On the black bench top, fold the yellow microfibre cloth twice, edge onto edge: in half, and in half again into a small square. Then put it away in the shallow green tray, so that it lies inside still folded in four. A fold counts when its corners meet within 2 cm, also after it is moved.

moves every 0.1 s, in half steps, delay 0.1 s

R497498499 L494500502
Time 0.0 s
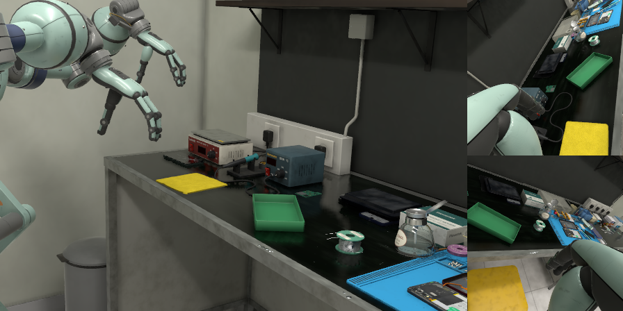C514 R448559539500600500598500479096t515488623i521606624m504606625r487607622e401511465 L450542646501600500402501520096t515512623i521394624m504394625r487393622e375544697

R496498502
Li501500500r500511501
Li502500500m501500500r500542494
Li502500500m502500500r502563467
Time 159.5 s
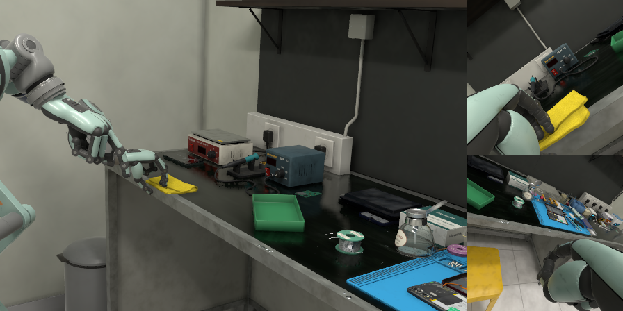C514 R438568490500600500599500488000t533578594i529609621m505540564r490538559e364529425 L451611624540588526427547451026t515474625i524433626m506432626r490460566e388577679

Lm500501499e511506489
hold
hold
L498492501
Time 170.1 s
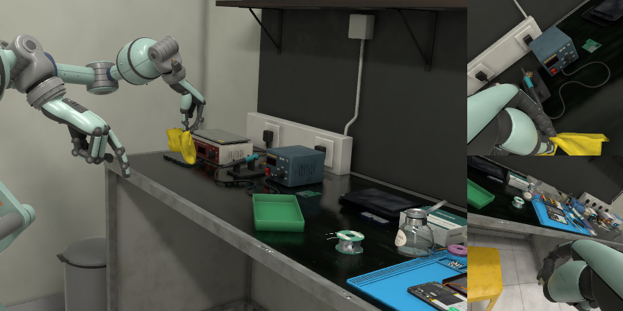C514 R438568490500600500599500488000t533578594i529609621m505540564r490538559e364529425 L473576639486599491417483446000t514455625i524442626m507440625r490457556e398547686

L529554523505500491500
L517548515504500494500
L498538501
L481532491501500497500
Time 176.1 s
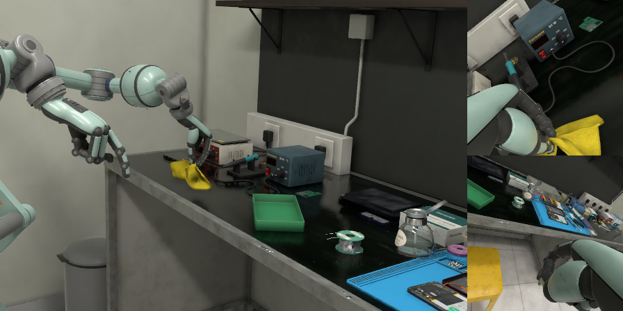C514 R438568490500600500599500488000t533578594i529609621m505540564r490538559e364529425 L477597641482598488418478446000t514455625i524442626m507440625r490457556e397552685

L504498505
L499498503
hold
hold
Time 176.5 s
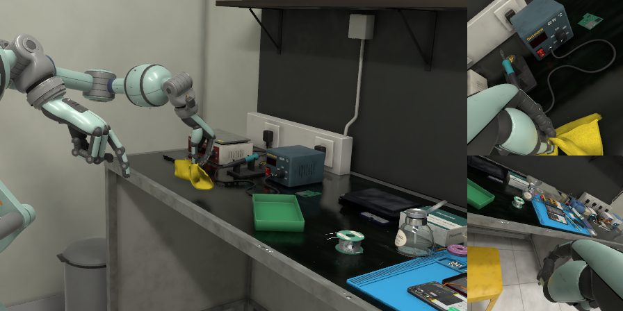C514 R438568490500600500599500488000t533578594i529609621m505540564r490538559e364529425 L477597642480597486419476447000t514455625i524442626m507440625r490457556e397552685

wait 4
Lt502487495m499505498
L498498501t501496498i499502499m500500499r500501502
Lt501514500i500490500m500490500r500501505
Lt501526500i500482500m500484501r500503507
Lt501527500i500482500m500486501r500502507
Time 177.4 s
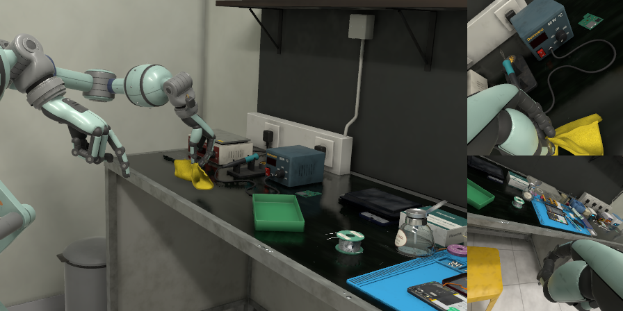C514 R438568490500600500599500488000t533578594i529609621m505540564r490538559e364529425 L478597642480597486419476447020t515467625i524433626m506431625r490459561e398552685

Lt500517499i500490499m500492500r500501505
Lt500506499r500500503
hold
hold
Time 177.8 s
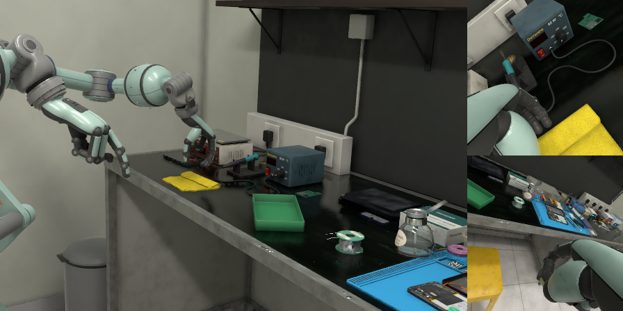C514 R438568490500600500599500488000t533578594i529609621m505540564r490538559e364529425 L478597642480597486419476447045t515483624i524423625m506423625r490460566e398552685

hold
hold
L496496502
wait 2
L498496501
L496492502502500499500
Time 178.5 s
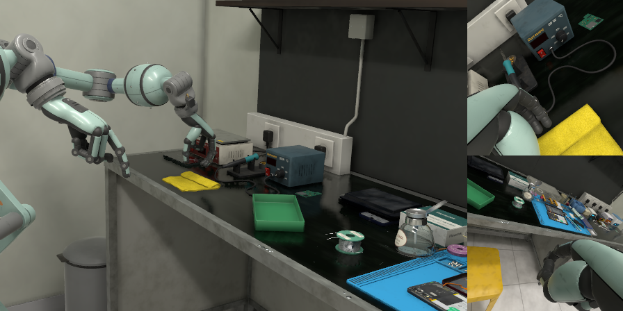C514 R438568490500600500599500488000t533578594i529609621m505540564r490538559e364529425 L477597642480597486419476447046t515483624i524423625m506423625r490460566e398552685

L496488500503500497500
L493480499505500491500
L492472497506500489500
L490470498506500489500
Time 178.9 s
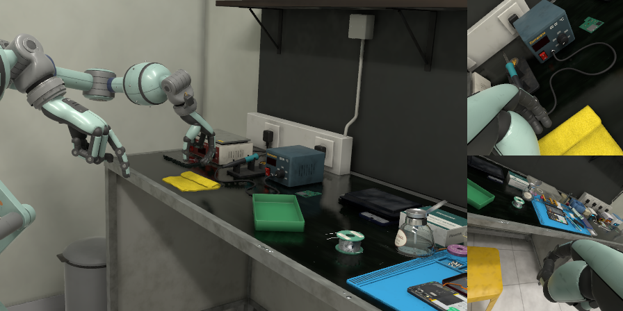C514 R438568490500600500599500488000t533578594i529609621m505540564r490538559e364529425 L477594641484598489418481446046t515483624i524423625m506423625r490460566e397551686

L490470498506500489500
L493476499505500491500
L495484498504500494500
L497492499
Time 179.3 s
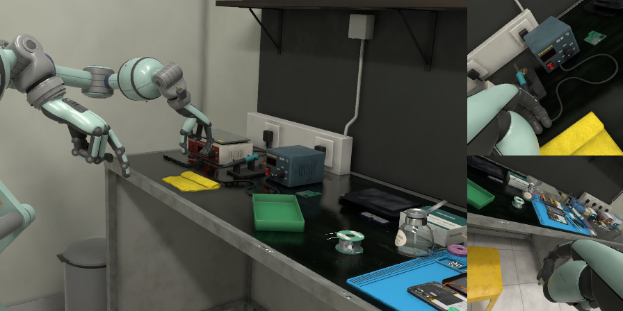C514 R438568490500600500599500488000t533578594i529609621m505540564r490538559e364529425 L476589641491599493417489446046t515483624i524423625m506423625r490460566e396549687

hold
hold
hold
L494504500502500499500t500496500i500503500m500504500
L492512497503498497500t500492500i500506500m500507500
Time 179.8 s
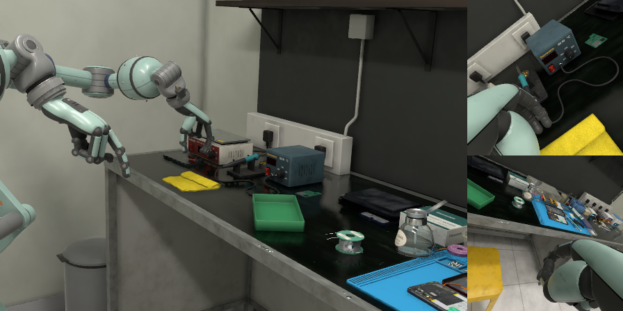C514 R438568490500600500599500488000t533578594i529609621m505540564r490538559e364529425 L476588641491599494417490445045t515483624i524423625m506423625r490460566e396549686

L489524494504498494500t500490500i500509500m500510500
L485534489503496492500t500489500i500510500m500511500
L482540488505496491500t500491500i500510500m500505500
L481542486507496491500t500498500i500504500m500505500
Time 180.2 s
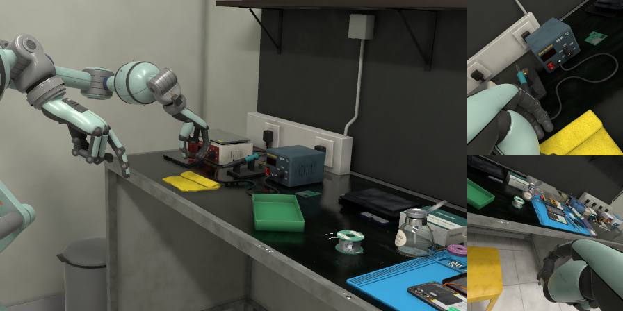C514 R438568490500600500599500488000t533578594i529609621m505540564r490538559e364529425 L474594639496600497418495443022t515471624i524434625m506435626r490460566e395552687

L484544487507496491500t500498500i500503500m500503500
L485542489505496491500t500492498i499503499m500506498r500500499
L489538494t500501500i500500501m500501499r500500501
L492532497503498497500t500499500i499500500m500501500r500500501
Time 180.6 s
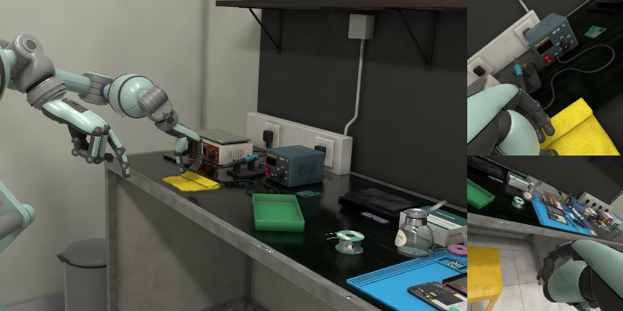C514 R438568490500600500599500488000t533578594i529609621m505540564r490538559e364529425 L472603636502600501419502441011t515465623i523439625m506440624r490460565e395556686

L496526500t501487496i499506498m500506498r500499499
L497522499t500501501i500501500m500499501r500499500
L498514501t500497499i500502499m500501499r500500499
L499508503t499508502i501497501m500496501r500501501
